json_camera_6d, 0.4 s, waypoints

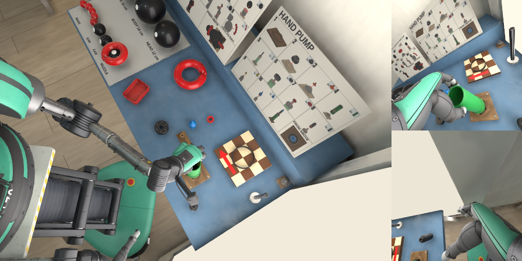R -164 355 745, 57 -28 77, 13 96 24, 96, tips 15 -12 123, 21 106 124, 4 106 125, -13 107 122, -28 104 102. L -10 110 845, 0 30 95, -68 70 -22, 44, tips 15 -17 124, 23 -76 125, 6 -75 125, -9 -40 60, -21 -39 54. Camera 1759, 0 -31 -95
{"right": {"position": [-0.164, 0.355, 0.745], "rotation": [0.809, 0.038, -0.586, 0.132, 0.961, 0.244], "gripper": 0.096, "thumb": [0.015, -0.012, 0.123], "index": [0.021, 0.106, 0.124], "middle": [0.004, 0.106, 0.125], "ring": [-0.013, 0.107, 0.122], "little": [-0.028, 0.104, 0.102]}, "left": {"position": [-0.010, 0.110, 0.845], "rotation": [0.732, 0.649, -0.208, -0.682, 0.698, -0.220], "gripper": 0.044, "thumb": [0.015, -0.017, 0.124], "index": [0.023, -0.076, 0.125], "middle": [0.006, -0.075, 0.125], "ring": [-0.009, -0.040, 0.060], "little": [-0.021, -0.039, 0.054]}}

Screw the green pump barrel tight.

{"right": {"position": [-0.163, 0.355, 0.745], "rotation": [0.809, 0.038, -0.586, 0.132, 0.961, 0.244], "gripper": 0.096, "thumb": [0.015, -0.012, 0.123], "index": [0.021, 0.106, 0.124], "middle": [0.004, 0.106, 0.125], "ring": [-0.013, 0.107, 0.122], "little": [-0.028, 0.104, 0.102]}, "left": {"position": [-0.010, 0.112, 0.847], "rotation": [-0.031, 0.953, -0.300, -1.000, -0.028, 0.014], "gripper": 0.030, "thumb": [0.015, -0.031, 0.122], "index": [0.023, -0.068, 0.124], "middle": [0.006, -0.069, 0.124], "ring": [-0.010, -0.041, 0.056], "little": [-0.021, -0.040, 0.052]}}
